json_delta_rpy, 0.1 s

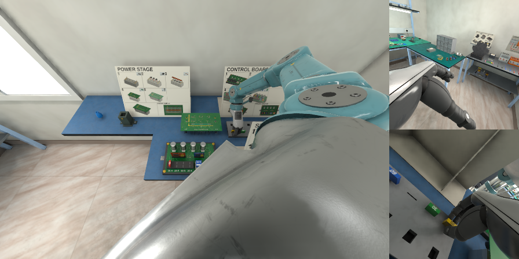R 230 -503 817, 0 0 -100, -73 69 0, 16, tips 16 31 124, 21 63 125, 4 62 125. L 421 297 1185, 76 11 -64, 15 -99 0, 96, tips 15 12 123, 21 -106 124, 4 -106 125. Base. Head -44 56. Camera 90 -49 1449, 40 -38 -83, -69 -72 0

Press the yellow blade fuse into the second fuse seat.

{"right": {"grip": 0.07, "thumb": {"thumb_x": 0.0, "thumb_y": 3.0, "thumb_z": 0.0}, "index": {"index_x": 0.0, "index_y": -2.0, "index_z": 0.0}, "middle": {"middle_x": 0.0, "middle_y": -2.0, "middle_z": 0.0}}}
